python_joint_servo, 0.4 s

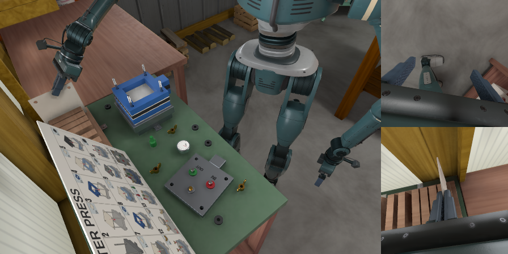R joints 29 83 -43 90 50 -41 -130, 510 -598 1005, 63 -32 -71, -45 -89 0, 2. L joints 6 34 -94 50 -162 15 -25, 97 327 495, -1 -1 -100, 99 -17 -1, 110. Torso joints 488. Camera 853 134 1533, -55 -35 -75, -46 88 -7
right.servo_j([0.506, 1.451, -0.748, 1.568, 0.870, -0.721, -2.263])
right.gripper.move(0.002)
left.servo_j([0.111, 0.601, -1.632, 0.867, -2.823, 0.266, -0.428])
left.gripper.move(0.110)
torso.move(0.488)

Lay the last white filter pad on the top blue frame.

right.servo_j([0.521, 1.468, -0.737, 1.584, 0.897, -0.745, -2.281])
right.gripper.move(0.000)
